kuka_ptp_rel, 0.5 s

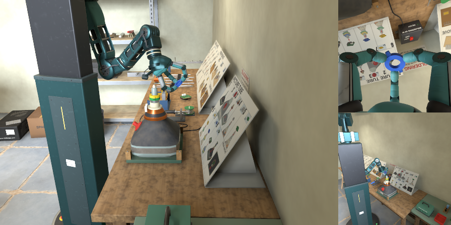R joints 95 10 125 -17 -113 -72, 66 -423 989, 31 -59 -75, 83 -22 51, 37, tips 0 -26 136, 24 14 136, -23 13 136. Torso joints 736. Base. Camera -1086 -824 1332, 87 34 -36, 35 -93 -3

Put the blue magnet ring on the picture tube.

PTP_REL {A1 10.66, A2 10.59, A3 1.77, A4 0.11, A5 0.20, A6 -55.52}
GRIP(22.5)
